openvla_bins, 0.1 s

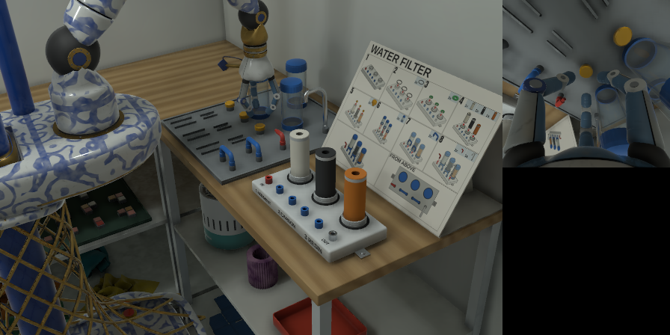R 19 -157 1599, 5 85 52, 73 -39 56, 38, tips 0 -28 147, 24 14 146, -23 14 147. Base. Camera 782, -6 -85 -52

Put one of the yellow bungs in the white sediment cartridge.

128 128 128 128 128 128 70 128 128 128 128 128 128 128 128 128 128 128 128
